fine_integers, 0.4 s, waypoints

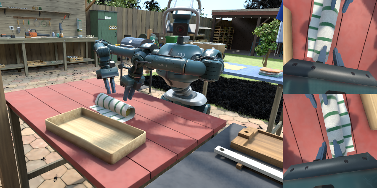R 449 -161 887, 6 34 -94, 99 -14 1, 22. L 465 -31 886, -3 -34 -94, -99 14 -1, 22. Base. Camera 1205 607 1222, -76 -57 -31, -61 79 4
44869,-16088,88684,-21768,-19040,-4004,2186,46467,-3140,88562,18840,-21670,3409,2173,0,0,0

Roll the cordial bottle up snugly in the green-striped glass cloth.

44812,-16071,88114,-21764,-19042,-4004,2186,46490,-3195,87979,18848,-21667,3409,2174,-13,-17,0
